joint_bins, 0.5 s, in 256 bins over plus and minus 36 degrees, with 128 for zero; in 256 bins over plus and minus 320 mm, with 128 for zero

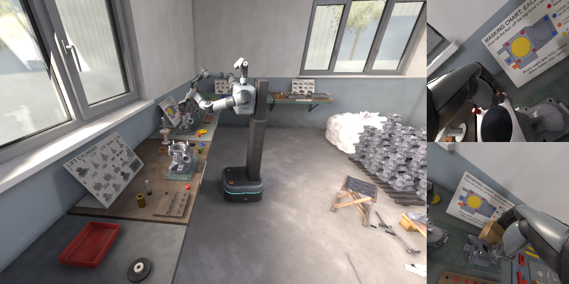R joints 31 106 -9 126 83 -79 62, 519 -360 379, 0 -1 -100, 94 -34 0, 42, tips 16 14 123, 26 73 125, 6 73 124, -15 73 120. L joints 71 13 -60 79 33 -78 66, 649 -140 208, 6 -4 -100, -98 16 -7, 3, tips 16 -35 124, 24 -56 125, 6 -54 124, -14 -43 57. Torso joints 652. Base. Camera 397 1685 722, -3 -90 -44, -100 4 -1

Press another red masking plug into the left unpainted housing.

129 127 128 128 128 127 128 73 128 128 128 128 128 128 128 128 128 128 128 128 131 133 136 141 132 116 127 43 128 131 128 128 124 128 128 123 128 128 128 129 128 128 128 128
